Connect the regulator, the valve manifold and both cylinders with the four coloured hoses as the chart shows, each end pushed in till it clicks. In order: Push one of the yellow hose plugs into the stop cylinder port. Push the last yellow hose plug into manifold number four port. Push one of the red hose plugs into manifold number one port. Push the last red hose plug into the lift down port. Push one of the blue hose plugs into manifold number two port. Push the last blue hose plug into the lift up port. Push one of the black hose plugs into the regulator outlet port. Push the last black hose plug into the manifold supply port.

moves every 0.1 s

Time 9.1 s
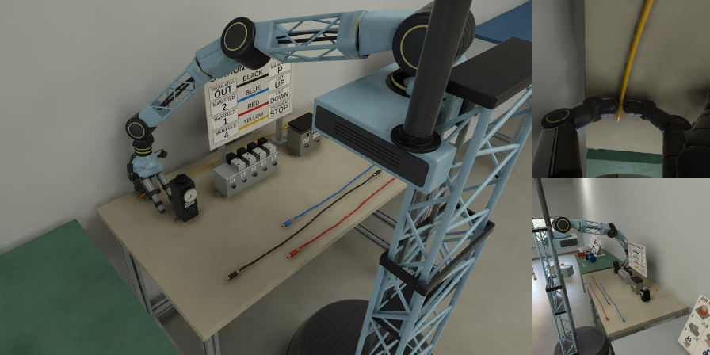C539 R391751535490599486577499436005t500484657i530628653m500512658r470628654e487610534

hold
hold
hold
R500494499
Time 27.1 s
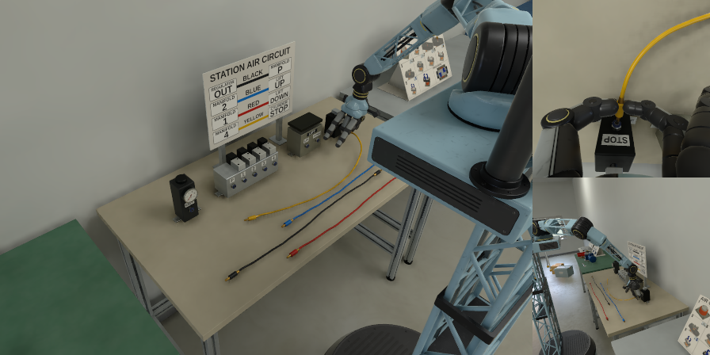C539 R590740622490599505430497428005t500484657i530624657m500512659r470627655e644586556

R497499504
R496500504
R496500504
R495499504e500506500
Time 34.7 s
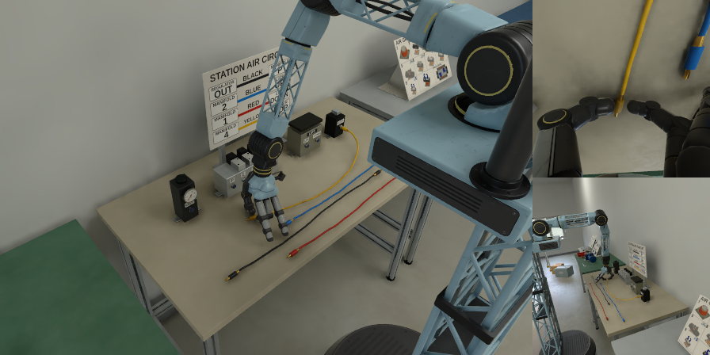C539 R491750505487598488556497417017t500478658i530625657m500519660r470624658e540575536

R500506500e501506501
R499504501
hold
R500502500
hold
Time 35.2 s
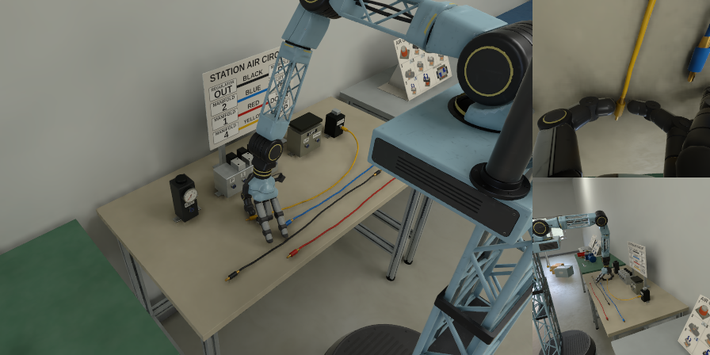C539 R490751505487598488556498417017t500479657i530625657m500519660r470624658e540577536

hold
Rt500502501m500497500r500501499
Rt500504501m500495500
hold
Rt500503500m500495500
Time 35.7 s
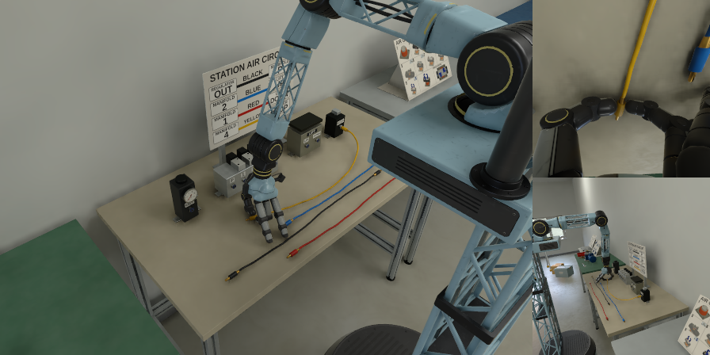C539 R490751505487598488556498417010t500482657i530625657m500516660r470623659e540577536

Rt500501499i500499501m500495498r500501499
Rt500508495i500494505m500485491r500498501
Rt500514491i500493506m500476483r500495504
Rt500516490i500492506m500474482r500492506
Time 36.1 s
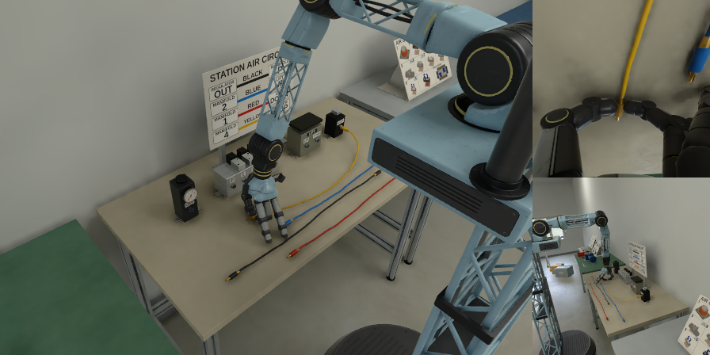C539 R490751505487598488556497417007t500483656i530622659m500513659r470620661e540577536

Rt500517490i500492506m500474483r500494505
Ri500492506r500496503
R499501501501500501500t500517490i500492506r500498501
Rt500517490
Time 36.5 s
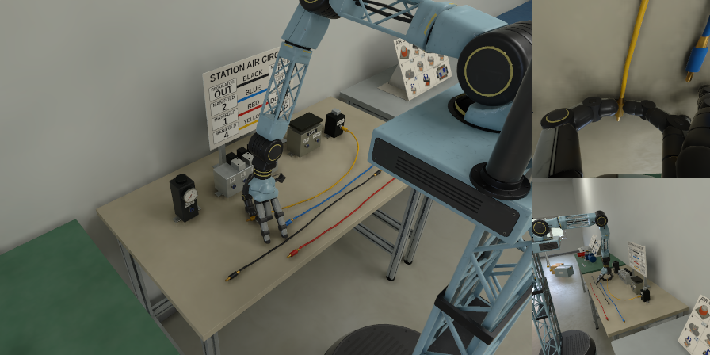C539 R491751505487598488556497417005t500484657i530620661m500512658r470610669e539577536

Rr500498501
Rr500495503
Ri500507494r500508494
Ri500512489r500515489
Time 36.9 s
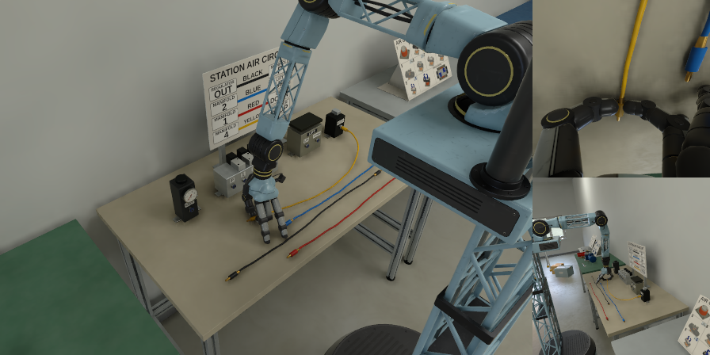C539 R491751504487598487556497417005t500484657i530620661m500512659r470608670e539576535

Ri500512488r500516487
Ri500507493r500513489
Ri500499501
R500501501i500498502r500503497
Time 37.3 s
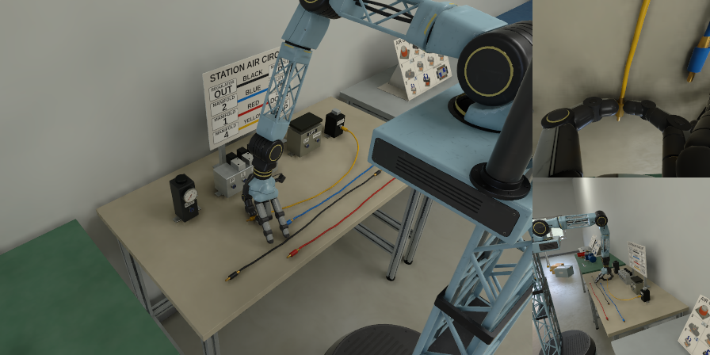C539 R491751505487598488556498417005t500484657i530630651m500512659r470627655e540577536

Ri500496504
hold
hold
hold
R501494501
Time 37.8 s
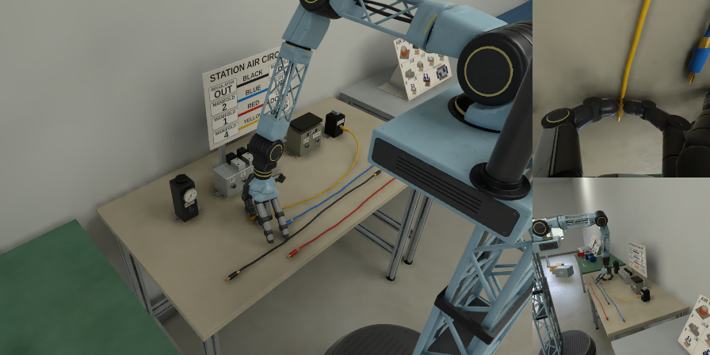C539 R491751505487598489556498417005t500484657i530626655m500512659r470626655e540577536

R502485501500501500500
R506475503500504500500
R512468505500509500500
R521467510500514499500
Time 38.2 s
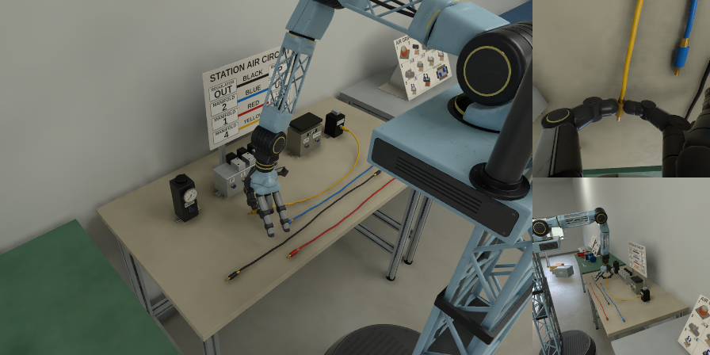C539 R493742506486598490551498414005t500484657i530626655m500512659r470627655e544569538

R528469514500518499500e547481526
R531475516500520500500
R533481518499520500500
R531487519499520500500
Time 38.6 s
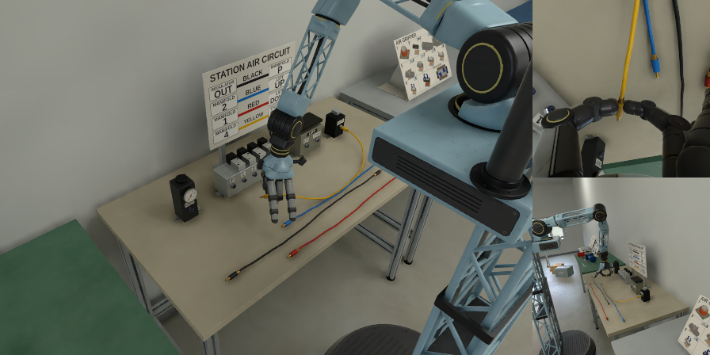C539 R505732512484599494527498404005t500484657i530626655m500512659r470627655e564564549

R529491519500520499500
R528495520500520499500
R526498521500520499500
R524500522500520499500
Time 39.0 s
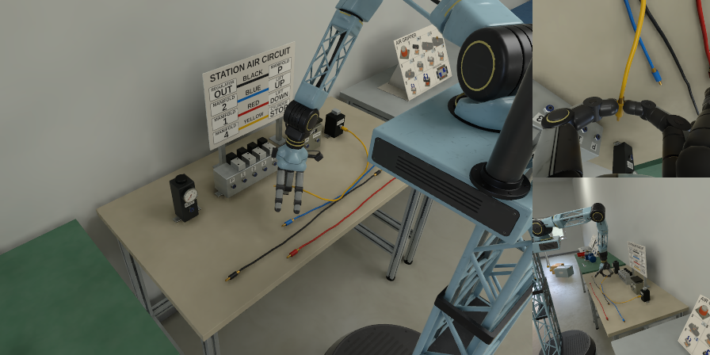C539 R516729521484599498499498400005t500484657i530626655m500512659r470627655e582564555

R521502522500520500500e539511510
R518504523500520500500e538514509
R516506523500520500500e533515507
R513508524500520499500e526514505
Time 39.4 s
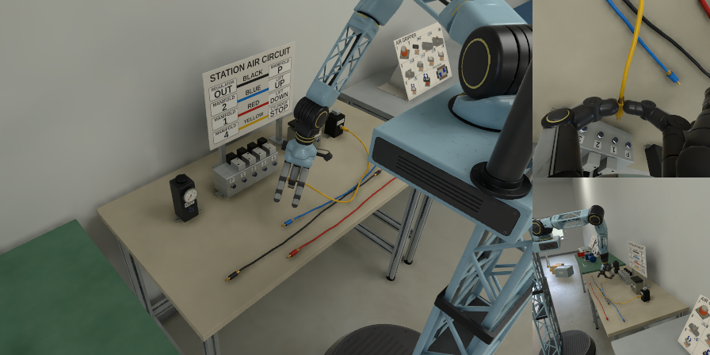C539 R524730530484599502470497404005t500484657i530626655m500512659r470627655e597569558

R509509524500520499500
R505510525500520499500
R501511526500520500500
R496513528500520500500
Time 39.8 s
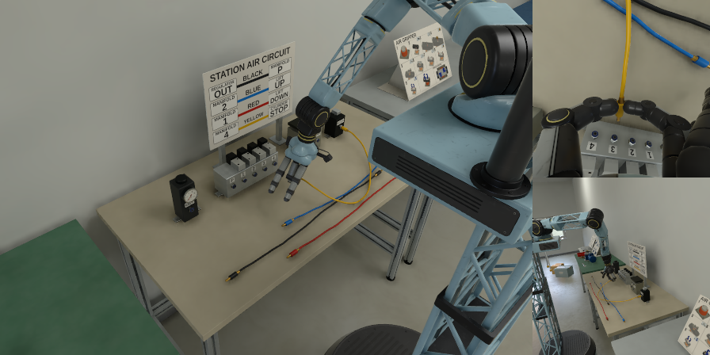C539 R527734539486599505448497415005t500484657i530626655m500512659r470627655e604575559

R491513529500518500500e504519502
R487511527500512500500
R485509524
R486505518
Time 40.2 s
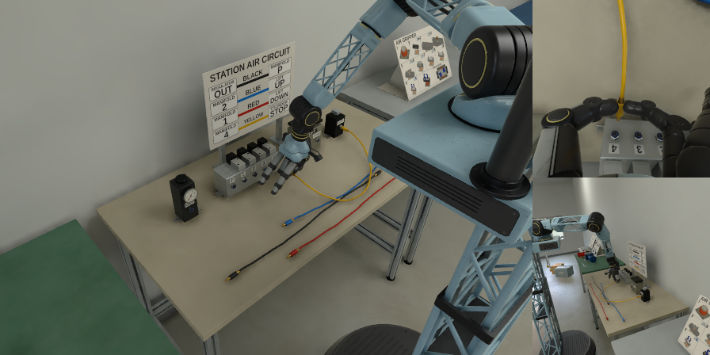C539 R523739551488599508430497428005t500484657i530626655m500512659r470627655e602581559

R489503513
R494500507
R498500503
hold
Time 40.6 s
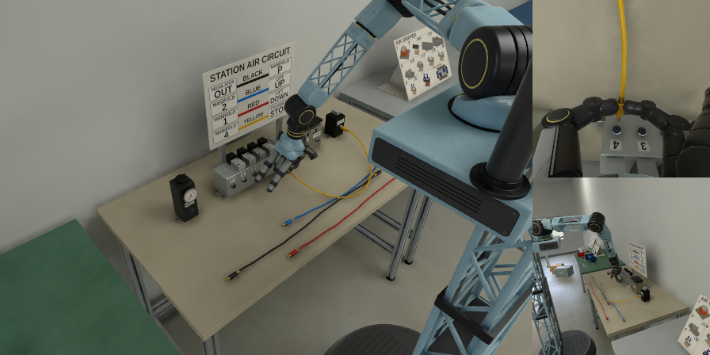C539 R520740555488599508431497428005t500484657i530626655m500512659r470627655e600581559

hold
hold
R495500506500501500500e497502500
R490500511e494503499
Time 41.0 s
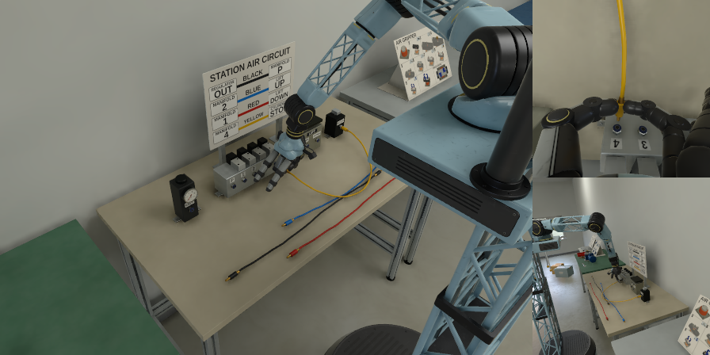C539 R518740556487599508430497428005t500484657i530626655m500512659r470627655e599581559

R490500511e493503500
R493500507
R497501503
R497499504
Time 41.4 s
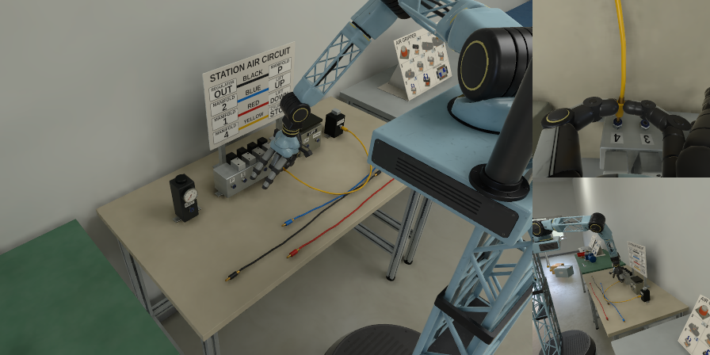C539 R516740559488599508430497428005t500484657i530626655m500512659r470627655e597582559

R497500504
R496500505
R496499505
R495499506
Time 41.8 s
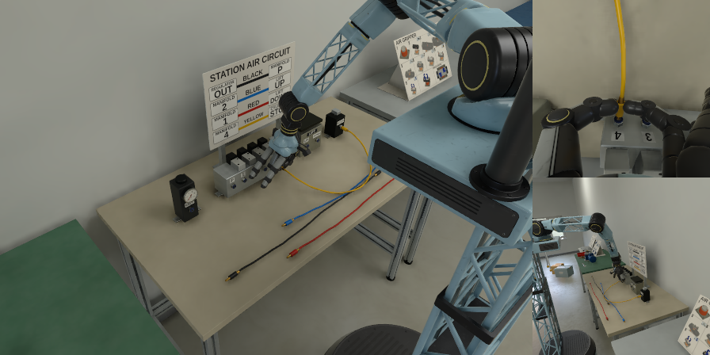C539 R515740560488599508430497428005t500484657i530626655m500512659r470627655e596582559

R494499507
R494500507
R495499506
R494499507
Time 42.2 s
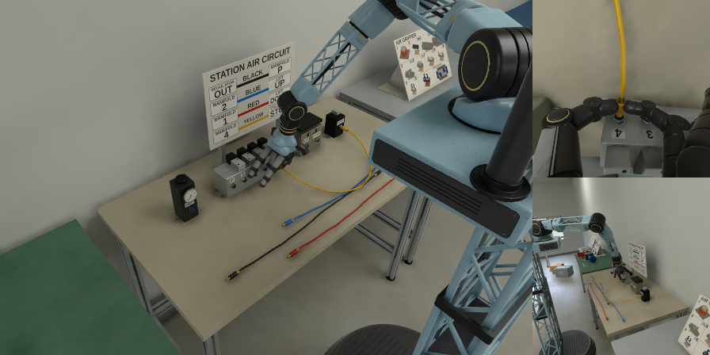C539 R514740562488599508430497428005t500484657i530626655m500512659r470627655e595582558

R493499508
R493499508
Re501503500
hold
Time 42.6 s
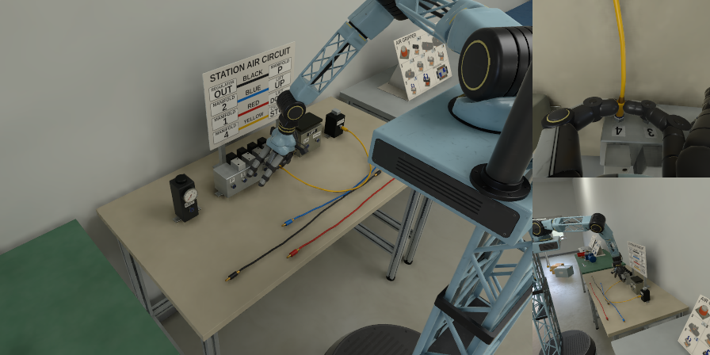C539 R513740562488599508430497428005t500484657i530626655m500512659r470627655e595583558

hold
hold
R497499504
R498499503
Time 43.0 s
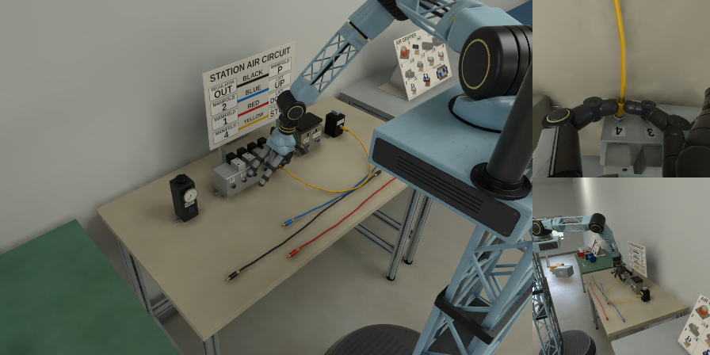C539 R513740562488599508430497428005t500484657i530626655m500512659r470627655e595583559

R500500501
R501500499
R501500499
R501500499
hold
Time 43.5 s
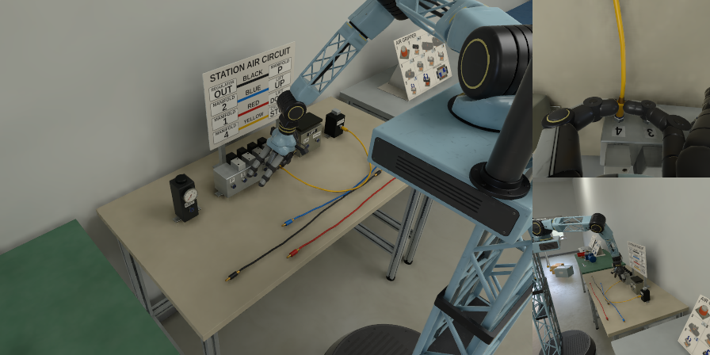C539 R513740562488599508430497428005t500484657i530626655m500512659r470627655e595583559

hold
R500500500t500509495m500486492
Rt500500501m500499500
Rt500499500m500500501
R500501500m500500499
Rt500499499m500500499
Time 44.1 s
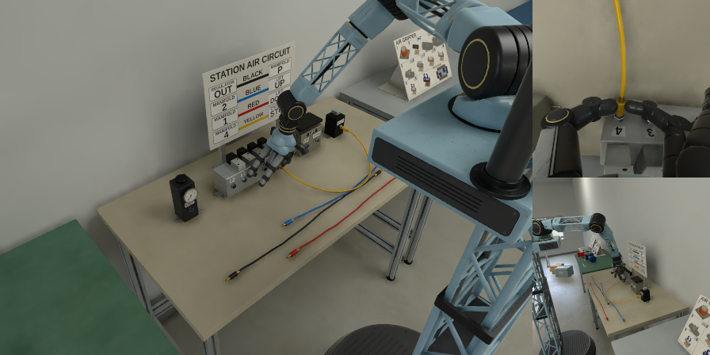C539 R513740562488599508430497428009t500482657i530626655m500514660r470627655e595583559

R500500500t500499499
R501494499t500495500m500503500
R502487496t500495500m500503500
R504479490500496500500t500497500m500503500
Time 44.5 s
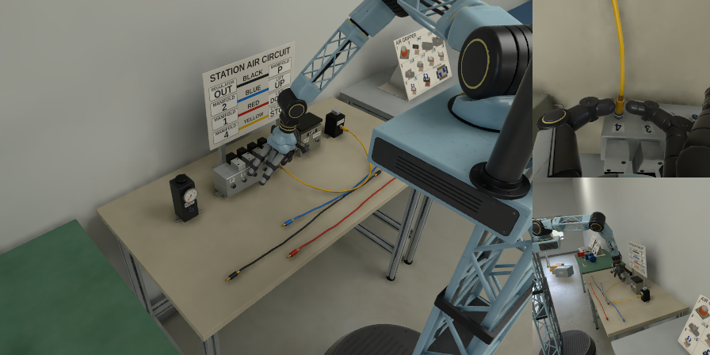C539 R513737561488599508430497428015t500478657i530626655m500517659r470627655e596580559

R505476483500491500500i500499501m500502500r500499501e506477500
R506478476500485500500t500500501m500502501e506480500
R507483471500482500500i500499501r500499502e503481499
R506487467500480500500i500499501e500483499
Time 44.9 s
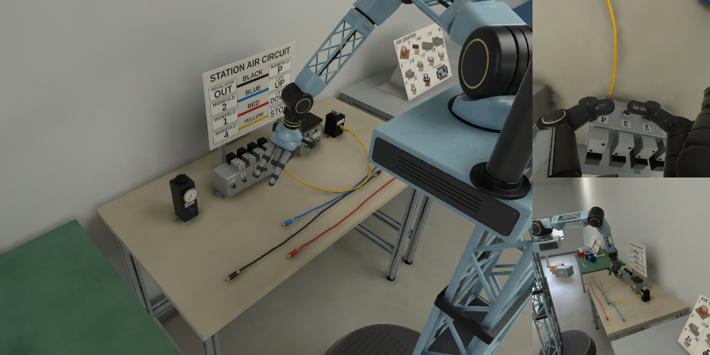C539 R515729553486599506444497417018t500478658i530625656m500519660r470626655e598571559

R506492463500480500500e498488499
R505493462500480500500e494489498
R505496461499480500500e492492498
R505498459499480500500
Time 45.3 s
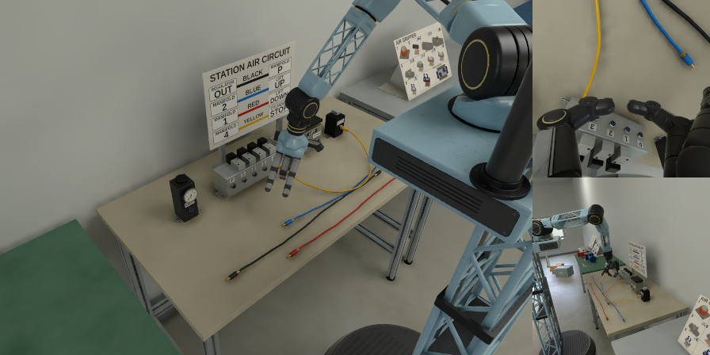C539 R517726537485599502470498405018t500478658i530625657m500519660r470624658e596567558

R504498458500480500500
R504500456500480500500
R503500456500480500500e487501498
R503502455499480500500
